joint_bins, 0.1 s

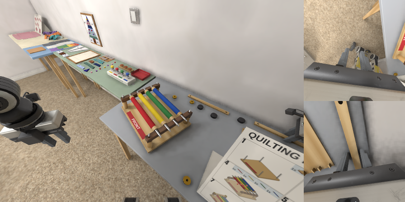R joints 58 72 -87 41 -76 56 -83, 371 -684 17, 11 -9 -99, 74 -66 14, 34. L joints 88 88 -93 138 86 -87 68, 280 310 175, 0 0 -100, 29 -96 0, 32. Torso joints 427. Base. Head 0 45. Camera 121 0 523, 71 0 -71, 0 -100 0

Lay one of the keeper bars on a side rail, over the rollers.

128 128 128 128 128 128 128 1 128 128 128 128 128 128 128 75 128 128 128 128 128 128
